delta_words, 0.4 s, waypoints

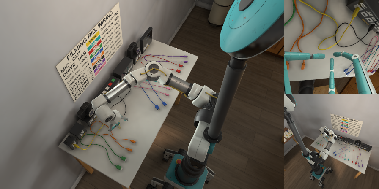R -123 1286 609, 24 92 32, 53 -40 74, 24, tips 0 -29 167, 12 7 200, -11 7 199. Base. Camera 1367, 0 85 53, 100 0 0

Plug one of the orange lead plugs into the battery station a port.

R right 17 down 7 near 81 tipnear 1 cw 42 tipleft 1 close 1t500500500i500500500m500500500 B500500500
